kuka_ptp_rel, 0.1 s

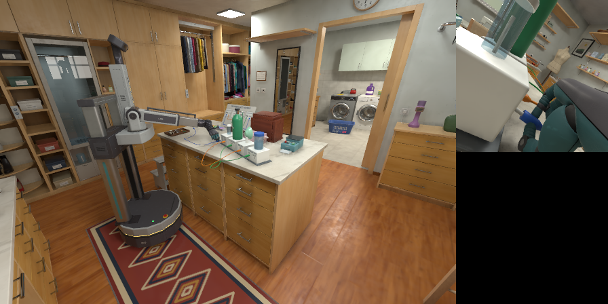R joints -13 76 150 -65 -76 107, 732 -24 911, 24 -38 -89, 23 -87 43, 0, tips 19 36 104, 19 59 104, 7 33 70, -8 28 64, -17 31 56. Torso joints 688. Base. Camera 686 -1610 1475, 7 92 -39, 100 -9 -3

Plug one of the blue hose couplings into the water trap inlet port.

PTP_REL {A1 -0.04, A2 0.04, A3 -0.4, A4 0.03, A5 0.25, A6 -0.33}
